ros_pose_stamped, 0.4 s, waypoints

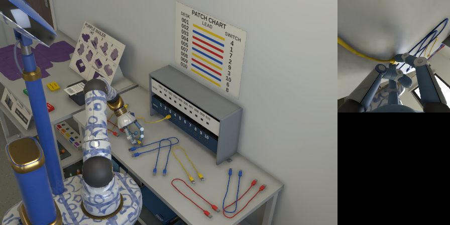R 388 333 10, 19 -62 -76, 23 -73 65, 20, tips 0 28 99, 13 4 143, -12 3 143. Base. Camera -284 -1021 1291, 43 68 -59, 85 -53 0
pose: {position: {x: 0.3880, y: 0.3328, z: 0.0099}, orientation: {x: 0.928, y: 0.141, z: 0.048, w: 0.342}}
gripper: {position: 0.0195}
thumb: {thumb_x: 0.0000, thumb_y: 0.0277, thumb_z: 0.0993}
index: {index_x: 0.0126, index_y: 0.0038, index_z: 0.1429}
middle: {middle_x: -0.0120, middle_y: 0.0034, middle_z: 0.1429}
base: {forward: 0.0000, left: 0.0000, turn_left: 0.000}

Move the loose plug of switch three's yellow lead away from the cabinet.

pose: {position: {x: 0.3819, y: 0.3318, z: 0.0338}, orientation: {x: 0.929, y: 0.131, z: 0.044, w: 0.343}}
gripper: {position: 0.0045}
thumb: {thumb_x: 0.0000, thumb_y: 0.0276, thumb_z: 0.0998}
index: {index_x: -0.0014, index_y: 0.0017, index_z: 0.1356}
middle: {middle_x: 0.0022, middle_y: 0.0013, middle_z: 0.1356}
base: {forward: 0.0001, left: 0.0000, turn_left: 0.000}
